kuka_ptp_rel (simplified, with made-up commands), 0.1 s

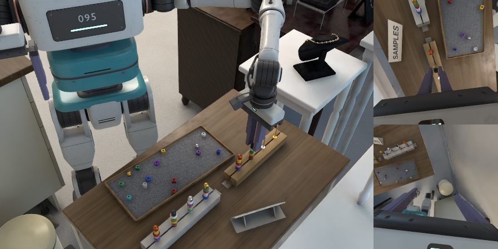R joints 142 36 -114 89 -50 101 -132, 426 -200 384, 0 0 -100, 0 -100 0, 128. L joints 101 62 -109 92 -85 81 -42, 479 383 98, 0 0 -100, -94 -33 0, 19. Torso joints 390. Camera 1153 -35 966, -66 21 -72, 30 95 0

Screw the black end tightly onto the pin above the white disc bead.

L: PTP_REL {A1 -0.24, A2 0.08, A3 0.31, A4 0.09, A5 -0.14, A6 0.07, A7 12.03}
